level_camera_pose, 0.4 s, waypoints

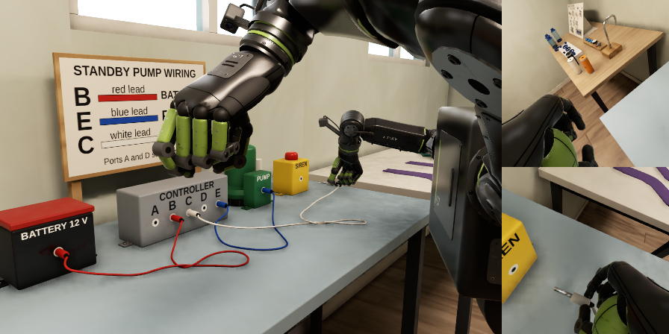R 256 312 1272, -43 90 -3, 61 31 73, 1, tips 18 37 105, 19 61 107, 7 45 63, -10 43 56, -22 42 51. L -50 98 438, -9 99 10, 77 0 64, 12, tips 17 -27 106, 18 -66 108, 7 -43 74, -10 -40 66, -21 -39 59. Base. Camera 352, 0 19 98, 100 0 0
R564578568457590497561531573001t500500500i500500500m500500500r500500500l500500500 L488524360491599510577500564012t500500500i500500500m500500500r500500500l500500500 B500500500

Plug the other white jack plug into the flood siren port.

R555578575457590497561531573000t500504498i500496498l501499501 L488524360491599511577500564012i500499500m500499499l501500500
